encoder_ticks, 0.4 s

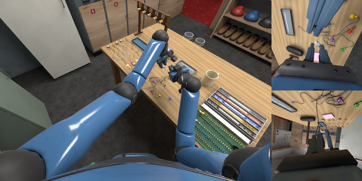R joints 6 6 127 14 -70 -29, 612 -221 172, 89 13 -43, -27 92 -28, 4. L joints -32 59 52 7 -94 65, 666 -179 148, 19 -25 -95, -49 81 -32, 20. Torso joints 622. Camera 102 -1 686, 56 -1 -83, -1 -100 0
2116,2120,3489,2205,1253,1717,4,1685,2718,2643,2123,983,2784,20,622

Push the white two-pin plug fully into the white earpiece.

2116,2120,3489,2205,1253,1717,0,1685,2718,2643,2123,983,2784,0,622
